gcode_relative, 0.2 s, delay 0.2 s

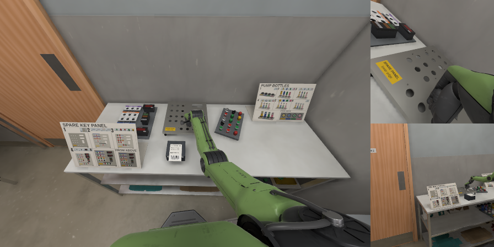R 686 -86 95, 0 0 -100, 99 16 0, 0, tips 21 44 80, 17 48 125, 6 44 74, -10 40 66. Base. Camera 127 -8 779, 64 -7 -76, -10 -99 0

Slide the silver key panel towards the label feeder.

G91 G1 X-0.9 Y0.3 Z-15.1
